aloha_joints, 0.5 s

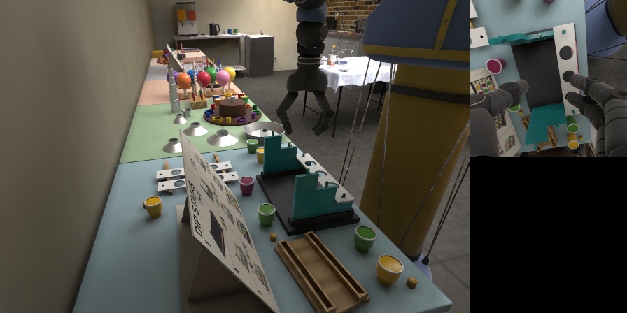R joints 94 36 -116 131 -70 -11 44, 514 -140 234, -2 0 -100, -75 66 2, 62, tips 0 -43 177, 15 42 178, -15 41 178. Torso joints 877. Base. Camera 1147 303 543, -56 -68 -47, -76 65 -3
[1.648, 0.624, -2.021, 2.291, -1.220, -0.198, 0.760, 0.41, 0.000, -0.043, 0.177, 0.015, 0.042, 0.178, -0.015, 0.041, 0.178, 0.877, 0.000, 0.000, 0.000]

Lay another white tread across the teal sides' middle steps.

[1.668, 0.804, -2.043, 2.203, -1.207, -0.172, 0.853, 0.41, 0.000, -0.043, 0.177, 0.015, 0.041, 0.178, -0.015, 0.041, 0.178, 0.874, 0.000, 0.000, 0.000]
